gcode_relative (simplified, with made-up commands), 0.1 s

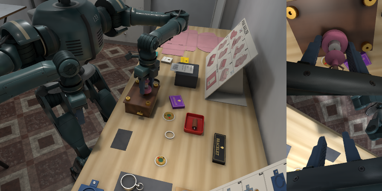R 321 -215 133, 0 0 -100, -94 33 0, 31. L 366 94 101, -1 0 -100, 0 100 0, 47. Base. Camera 804 -472 646, -48 60 -63, 77 64 2

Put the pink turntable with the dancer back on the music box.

T2 G91 G1 X0.1 Y0.2 Z-2.2 A0.0 B0.0 C0.0 S40.8
